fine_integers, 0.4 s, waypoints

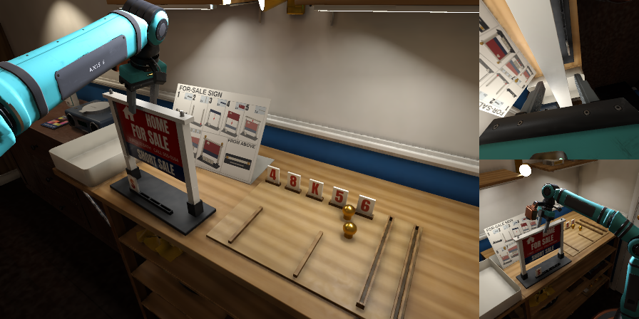R 600 255 325, -2 35 -94, -100 -4 0, 58. Base. Camera 202 -448 600, 64 57 -52, 65 -76 -4
59957,25486,32508,-20734,19864,3764,5814,0,0,0

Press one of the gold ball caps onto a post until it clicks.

59277,22207,37676,-19742,20760,3526,5814,6,-12,1
